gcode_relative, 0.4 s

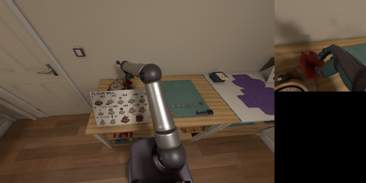R 731 188 131, 0 27 -96, 75 -63 -18, 26, tips 14 26 124, 24 67 125, 6 67 125, -10 40 66, -22 39 59. Base. Camera 21 149 758, 65 -5 -76, -8 -100 0

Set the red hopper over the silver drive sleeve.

G91 G1 X-0.9 Y4.8 Z-13.4 A-1.1 B0.2 C-0.7 S26.2
